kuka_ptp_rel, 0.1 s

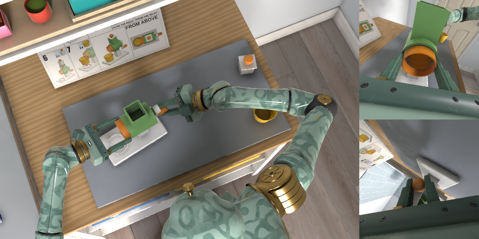R joints 45 66 -54 120 89 -30 117, 497 -174 929, 51 73 -47, -72 5 -70, 23. L joints 55 26 -48 92 131 -68 139, 500 -24 993, -9 -97 -23, -100 9 1, 65. Torso joints 288. Base. Camera 109 57 2292, 23 -18 -96, -61 -79 0

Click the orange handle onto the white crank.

R: PTP_REL {A1 -0.09, A2 -0.09, A3 0.02, A4 0.02, A5 -0.23, A6 0.12, A7 0.07}
R: GRIP(21.6)
L: PTP_REL {A1 -0.20, A2 0.05, A3 0.03, A4 0.44, A5 -0.47, A6 0.50, A7 0.04}
L: GRIP(64.0)
